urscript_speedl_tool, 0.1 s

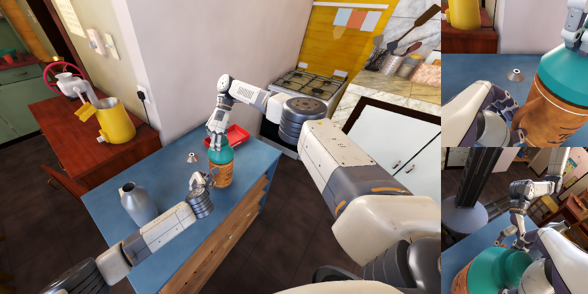R 2 468 528, 0 100 0, -43 0 -90, 57, tips 14 10 124, 24 82 125, 6 82 125, -10 43 56, -22 42 51. L -43 607 451, 46 71 53, 75 0 -66, 19, tips 15 -30 124, 21 -63 125, 4 -63 125, -12 -64 122, -28 -66 109. Base. Head -21 43. Camera 1470, 0 68 73, 100 0 0

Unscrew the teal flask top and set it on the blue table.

speedl(in_tool([0.000, 0.002, -0.012, 0.00, 0.00, 0.00]), a=5) # right
rq_move(100) # right
set_thumb([-0.010, -0.023, 0.001]) # right
set_index([0.000, 0.021, -0.009]) # right
set_middle([0.000, 0.031, 0.001]) # right
set_ring([0.000, 0.000, 0.000]) # right
set_little([0.000, 0.000, 0.000]) # right
speedl(in_tool([0.000, 0.000, 0.000, 0.00, 0.00, 0.00]), a=5) # left
rq_move(210) # left
set_thumb([0.000, 0.000, 0.000]) # left
set_index([0.000, 0.000, 0.000]) # left
set_middle([0.000, 0.000, 0.000]) # left
set_ring([0.000, 0.000, 0.000]) # left
set_little([0.000, 0.000, 0.000]) # left
set_base([0.000, 0.000, 0.00])
set_head([0.00, 0.00])
